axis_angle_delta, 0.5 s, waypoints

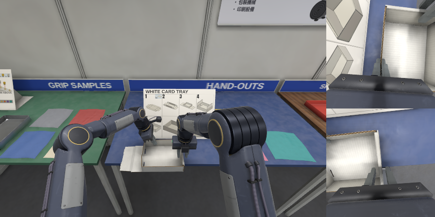R 530 -97 858, 0 0 -100, 0 -100 0, 28. L 630 48 836, -1 -37 -93, -100 -1 1, 2. Base. Camera 61 1 1511, 79 0 -61, 0 -100 0

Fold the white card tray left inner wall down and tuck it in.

right position: 1.9 0.0 3.0; rotation: -0.02 0.32 -0.95 0.2; gripper: 2.4
left position: 0.0 0.0 0.0; gripper: 0.0
base: 0.0 0.0 0.0
